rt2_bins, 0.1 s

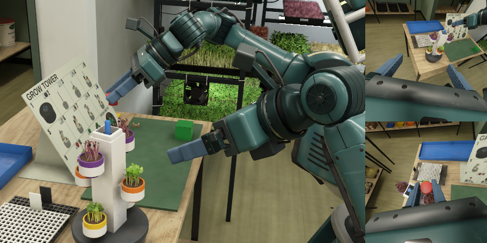R 550 -78 370, 74 8 -67, 12 -99 0, 28. L 384 271 439, 63 -54 -56, -66 -75 0, 110. Base. Camera 447 863 737, -5 -91 -41, -100 3 4

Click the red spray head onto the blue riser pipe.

0 129 140 129 129 127 129 213 128 128 128 128 128 128 0 128 128 128
